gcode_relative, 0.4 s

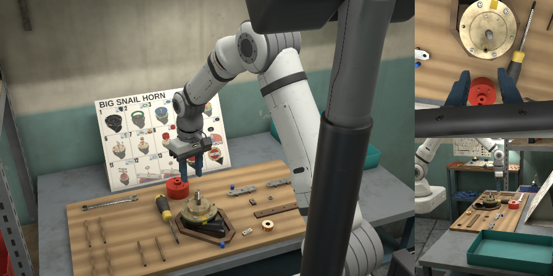R 565 124 1009, -2 1 -100, -27 96 1, 39. Base. Camera -400 420 1704, 82 -29 -50, -34 -94 -1

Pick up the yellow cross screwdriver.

G91 G1 X9.9 Y15.9 Z-9.0 A0.3 B-0.4 C32.3 S50.0
